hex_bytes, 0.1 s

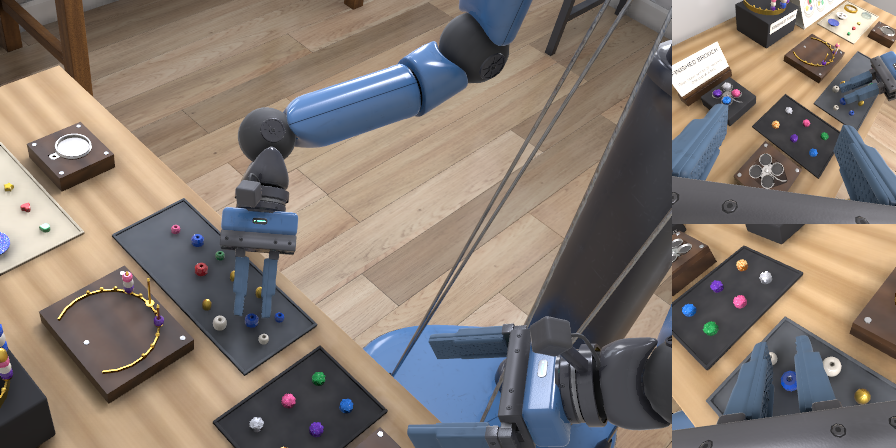R -3 817 627, 0 58 -82, -100 0 0, 23. L 174 638 410, -82 53 23, 27 0 96, 94. Base. Camera 861, 9 72 69, 99 -12 0

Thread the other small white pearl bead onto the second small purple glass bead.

7F97DC80483F8017D0C1C800800800800800800000800800800
